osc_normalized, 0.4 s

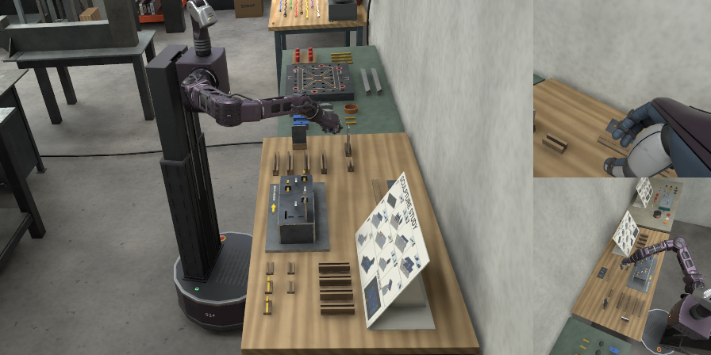R 559 -131 273, -3 37 -93, 98 19 4, 21, tips 13 23 105, 20 57 105, 5 56 105, -8 34 55, -18 33 50. Base. Camera 825 -1854 1246, -24 79 -56, 97 24 -7

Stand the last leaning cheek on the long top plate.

[0.081, 0.649, 0.001, -0.009, 0.029, 0.007, 0.47, 0.000, 0.000, 0.000, 0.000, 0.000, 0.000, 0.000, 0.000, 0.000, 0.000, 0.000, 0.000, 0.000, 0.000, 0.000, 0.000, 0.000, 0.000]
